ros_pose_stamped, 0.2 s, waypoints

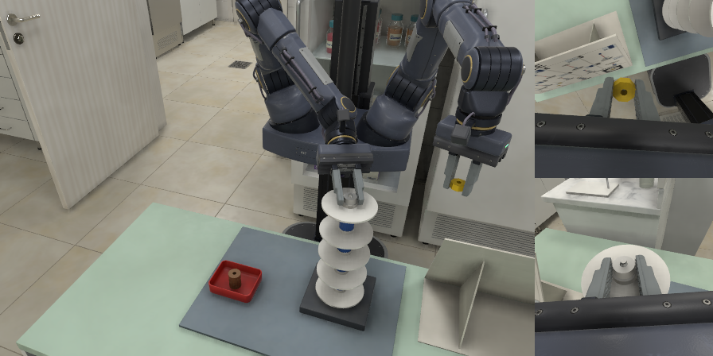R 596 120 303, 87 31 -37, 34 -94 0, 29. L 567 312 356, 0 0 -100, -43 -90 0, 25. Base. Camera 1296 189 824, -78 -27 -56, -32 95 -2
right_pose: {position: {x: 0.5961, y: 0.1203, z: 0.3032}, orientation: {x: -0.816, y: -0.144, z: -0.551, w: 0.095}}
right_gripper: {position: 0.0287}
left_pose: {position: {x: 0.5666, y: 0.3120, z: 0.3559}, orientation: {x: -0.976, y: 0.219, z: 0.000, w: 0.001}}
left_gripper: {position: 0.0249}
base: {forward: 0.0000, left: 0.0000, turn_left: 0.000}

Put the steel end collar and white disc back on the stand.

right_pose: {position: {x: 0.5961, y: 0.1206, z: 0.2998}, orientation: {x: -0.816, y: -0.143, z: -0.551, w: 0.095}}
right_gripper: {position: 0.0000}
left_pose: {position: {x: 0.5666, y: 0.3121, z: 0.3559}, orientation: {x: -0.976, y: 0.219, z: 0.000, w: 0.001}}
left_gripper: {position: 0.0000}
